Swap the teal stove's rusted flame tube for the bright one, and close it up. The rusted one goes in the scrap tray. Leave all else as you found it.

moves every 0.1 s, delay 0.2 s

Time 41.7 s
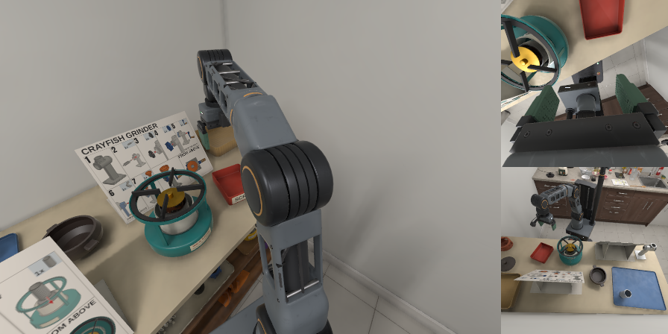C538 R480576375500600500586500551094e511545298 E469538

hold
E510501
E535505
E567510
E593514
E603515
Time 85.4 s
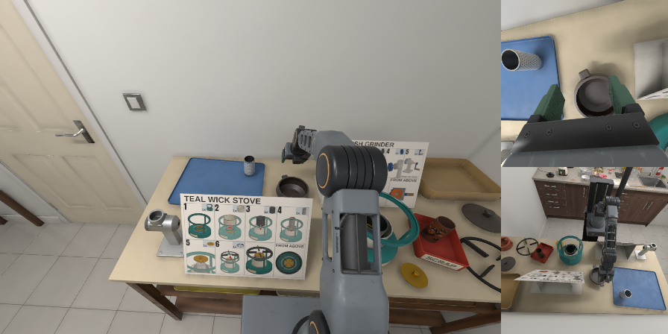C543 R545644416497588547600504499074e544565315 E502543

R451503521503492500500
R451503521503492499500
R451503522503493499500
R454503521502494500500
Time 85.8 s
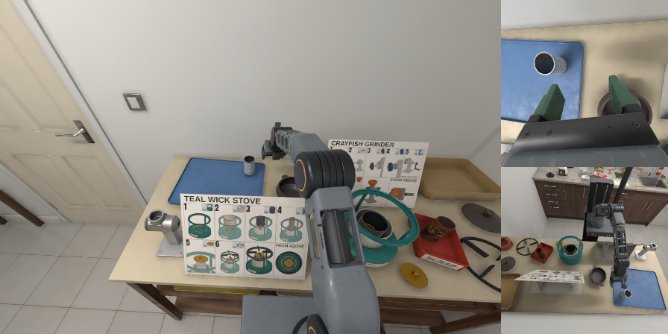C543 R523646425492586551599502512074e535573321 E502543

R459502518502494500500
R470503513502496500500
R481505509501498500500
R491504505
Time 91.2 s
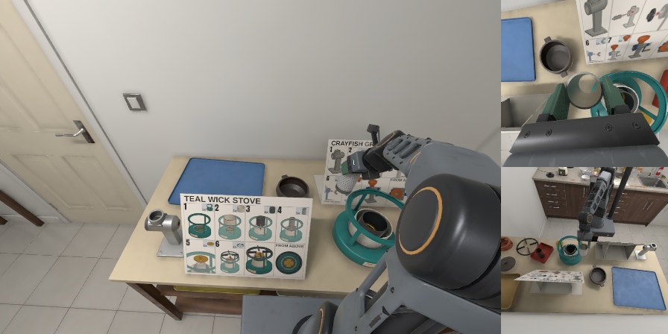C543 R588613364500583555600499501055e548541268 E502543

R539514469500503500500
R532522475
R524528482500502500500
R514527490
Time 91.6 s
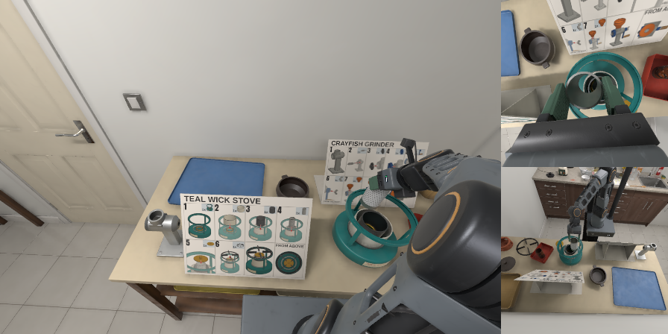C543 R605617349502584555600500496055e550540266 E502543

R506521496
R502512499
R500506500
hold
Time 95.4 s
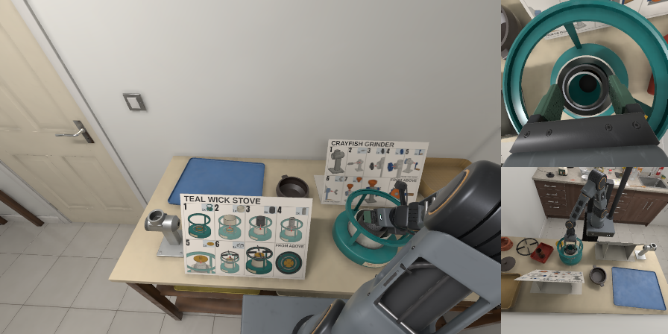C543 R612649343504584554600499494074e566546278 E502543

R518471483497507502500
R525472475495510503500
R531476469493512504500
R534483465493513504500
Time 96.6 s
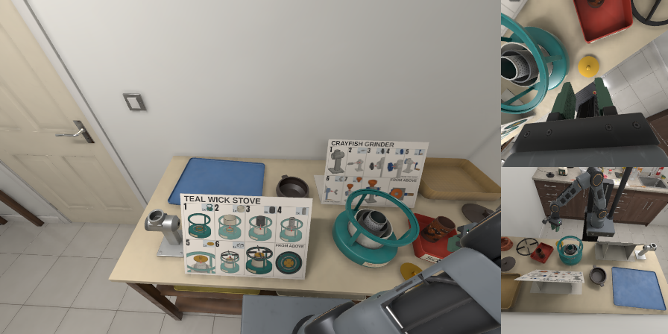C543 R646636307512595527584505446034e570545268 E502543

R494523508496508502500
R491534510495511503500
R493544508494512503500
R495548506494512503500
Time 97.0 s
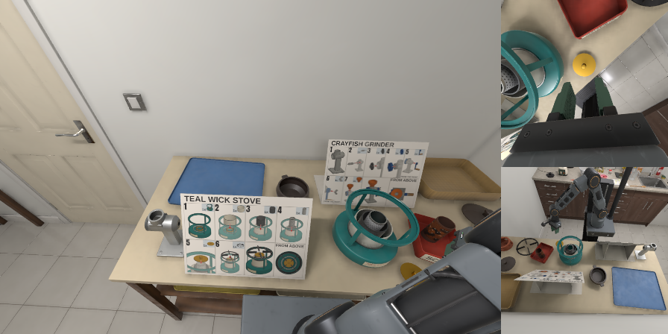C543 R646644307512597519576504435034e575548271 E502543

R496547503495511503500
R498541501496508502500
R499531500497505501500
R499521500498503501500
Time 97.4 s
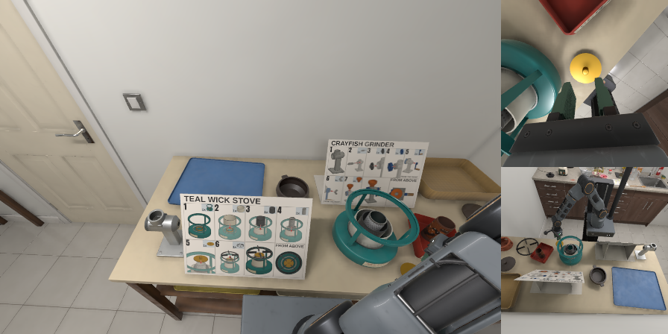C543 R644665309509599509563501423034e584555278 E502543

R500511500
hold
R500501499
hold
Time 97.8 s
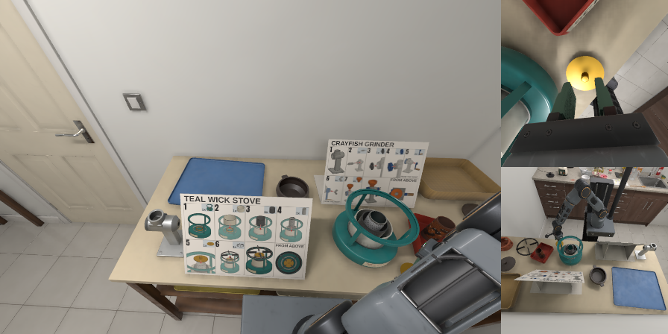C543 R644673310509599506561500420034e589560281 E502543

hold
hold
R499509500
R499518501
R500523501
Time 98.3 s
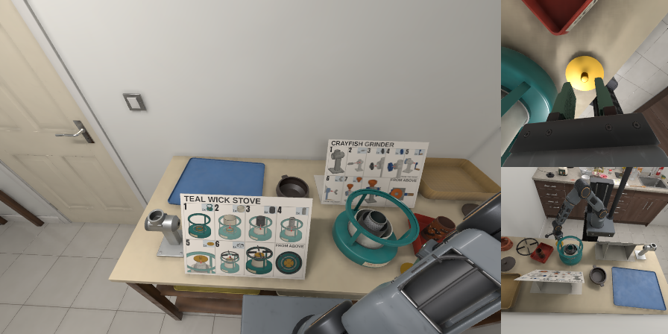C543 R644673309509599506561500420034e589560281 E502543

R500522500501500500466
R499518499
R500514500
hold
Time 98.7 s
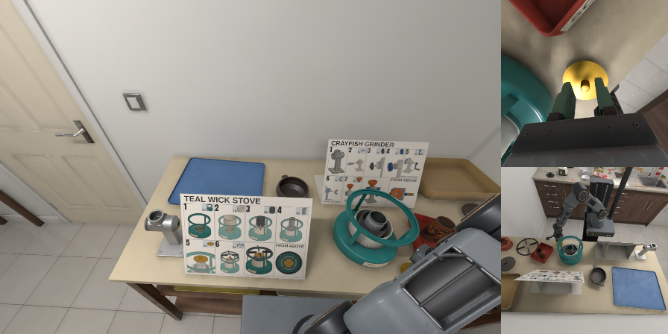C543 R644682309508599507560500420034e594565284 E502543

R500502500
hold
hold
hold
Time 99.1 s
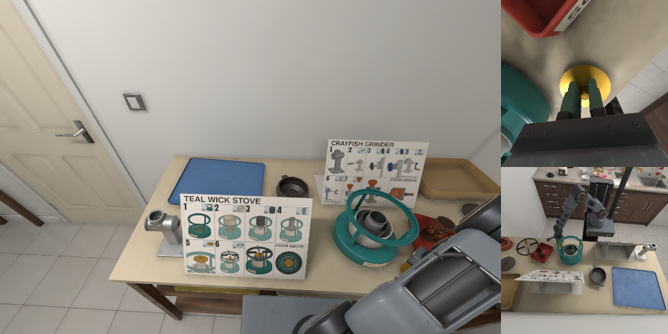C543 R644686310509599507561500420015e595567285 E502543

hold
R500491500
R500481500
R501469499500499500500
R502460497500498500500
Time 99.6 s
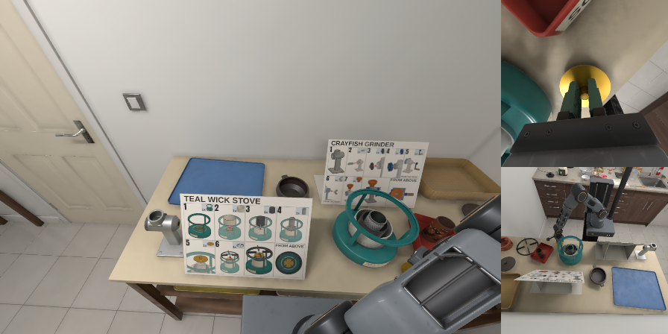C543 R644683309509599507561500420015e594566284 E502543

R504453495500497500500
R505450494499496500500
R502448495499496500500
R497448497500496500500
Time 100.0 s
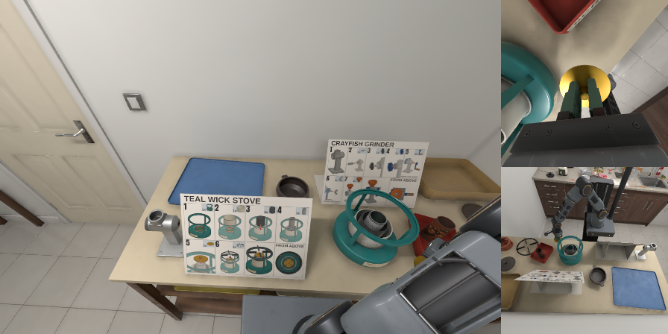C543 R645665308509599507563500423015e587557279 E502543

R487452502500496500500
R478457510500495500500
R470465519500495500500
R465475526500495501500
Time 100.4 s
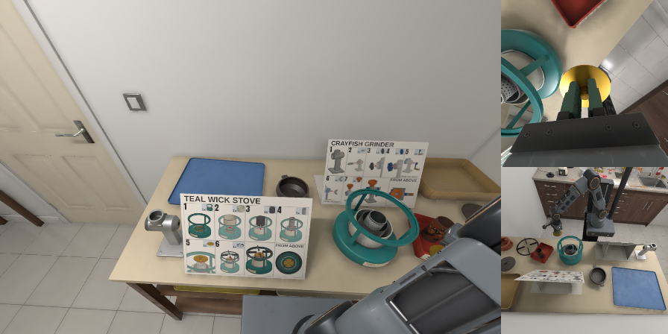C543 R641643308508599508568500427015e575548273 E502543

R464486533500495501500
R465494538500496500500
R468503542501496500500
R471509543501496501500
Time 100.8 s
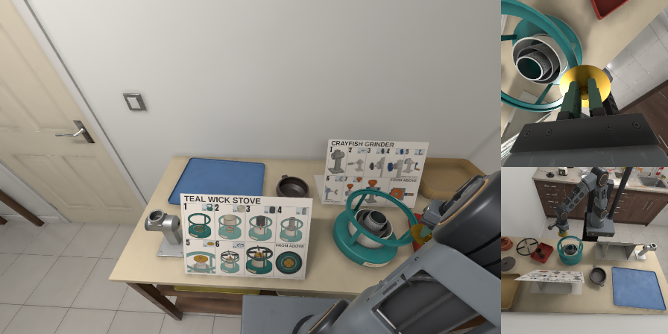C543 R627633320508599508574500432015e563544272 E502543

R477513540500497501500
R481514536500497500500
R486513527501498500500
R492511517
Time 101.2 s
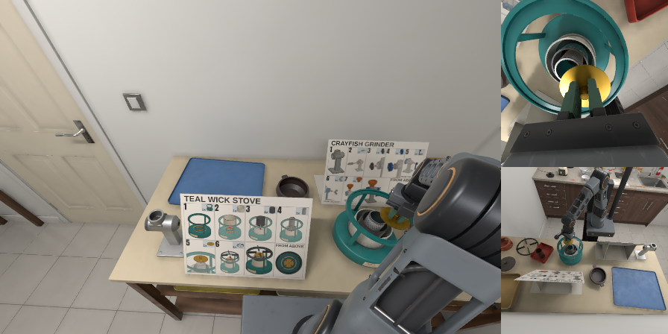C543 R615637338507599508577500436015e562545278 E502543

R497507508
R499504503
hold
hold
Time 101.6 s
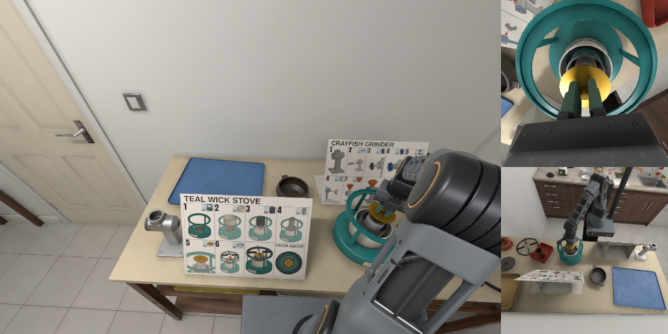C543 R612641344507599509578500437015e563547283 E502543

hold
R500507499500499500500
R500513499
R500513500
R500510500
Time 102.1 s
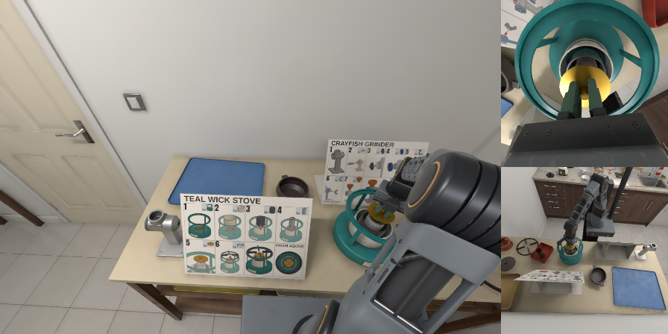C543 R612643344507599509578500438015e564547284 E502543

R500508500
R500507500
R500504500
hold
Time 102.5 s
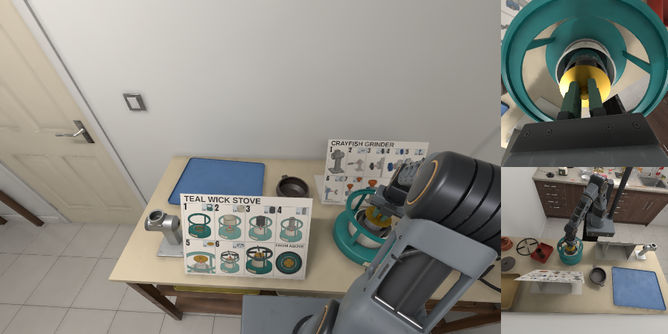C543 R612648344507599509578500438015e565549286 E502543

hold
R500500500
hold
hold
hold
R500500500500500500519
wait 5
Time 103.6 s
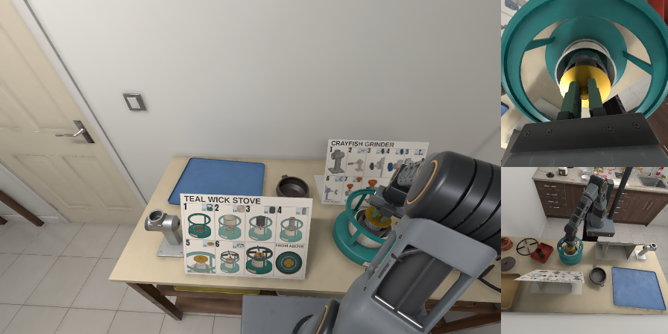C543 R612648344507599509578500438015e565549286 E502543

hold
hold
R500497500500500500494
R500491500
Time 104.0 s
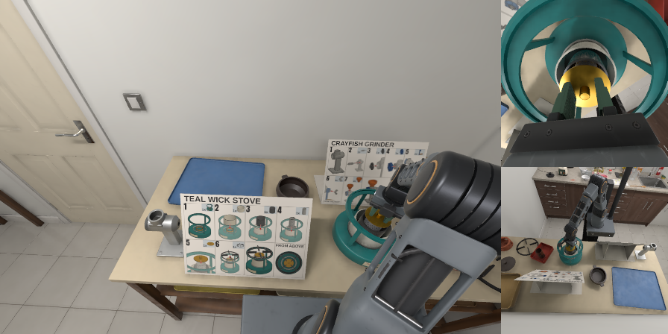C543 R612648344507599509578500438034e565549286 E502543

R503484499
R511480497501501499500
R523480494502503498500
R537484491502504498500
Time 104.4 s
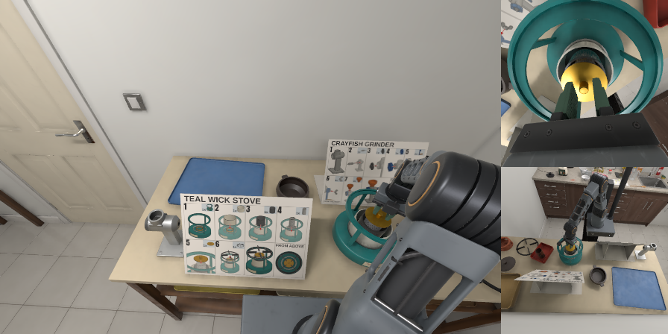C543 R613643344507599509578500438028e564548285 E502543

R547489489502504497500
R552495488502505497500
R552500487503506496500
R551507487504506495500
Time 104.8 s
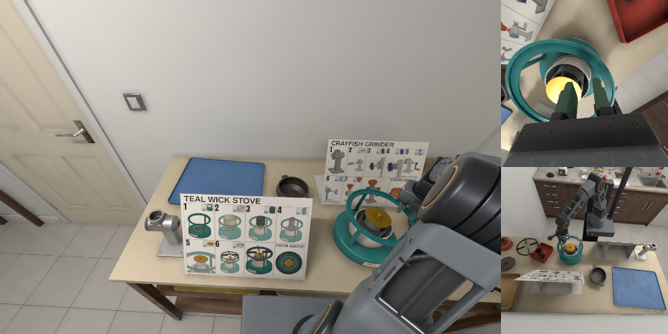C543 R630637340511599512574500433028e568548282 E502543

R551513488504506495500
R549519488503507495500
R547523487503507495500
R546525487504507494500
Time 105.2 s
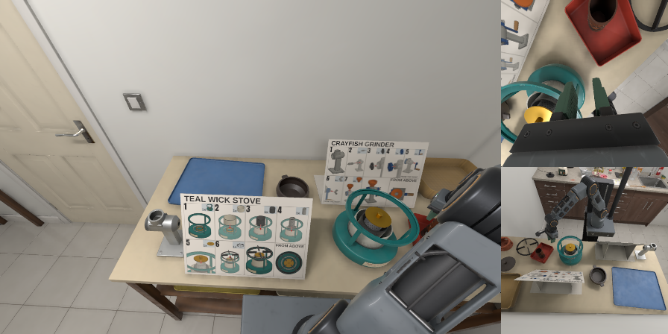C543 R653640334519597516568499426028e579554283 E502543

R546526487504507494500
R546526486504507495500
R547525486504506495500
R547523486504506495500
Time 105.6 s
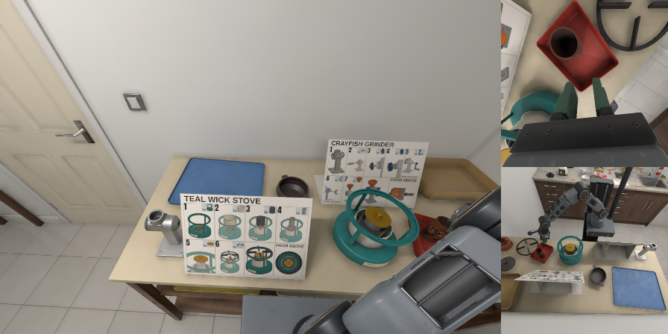C543 R674651328528594518559498419028e591563284 E502543

R547522486503506495500
R547521486503506495500
R547521486503506495500
R544519486503505496500
